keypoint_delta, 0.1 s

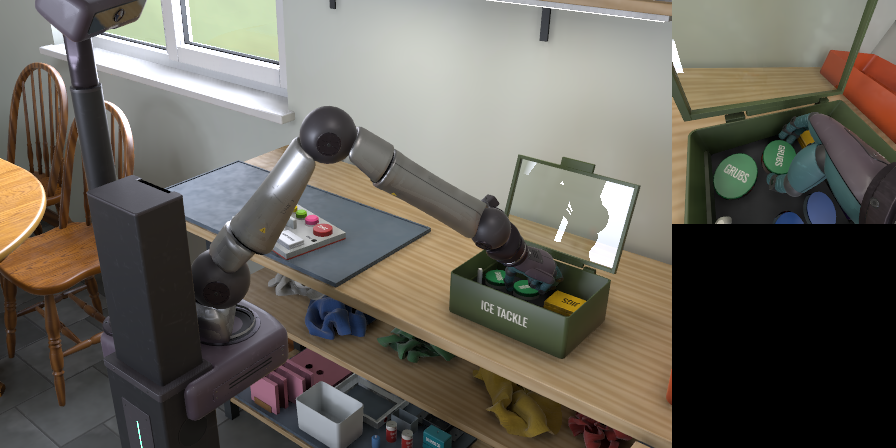R 375 835 1377, -2 93 38, 100 -1 7, 56, tips 16 11 124, 24 83 125, 7 82 125, -10 43 56, -22 42 51. Base. Camera 879, -1 44 90, 100 2 0

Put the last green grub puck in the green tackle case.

R500480500495500499504500500t500503500i500498500m500498500r500499505l501499505 B500500500
